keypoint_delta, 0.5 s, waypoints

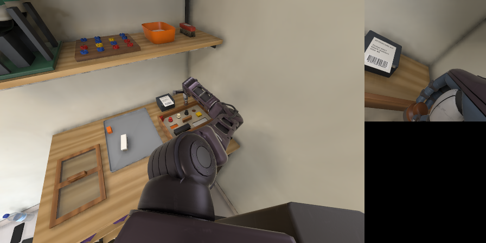R 23 508 630, 0 100 2, -2 -2 100, 14, tips 12 25 105, 20 52 106, 5 52 105, -8 36 47, -18 35 43. Base. Head -83 49. Camera 685, 0 75 66, 100 0 0

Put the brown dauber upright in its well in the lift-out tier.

R562566527501501515504501487t502514496i498491497m501495498r500500500l500499500 B500500500
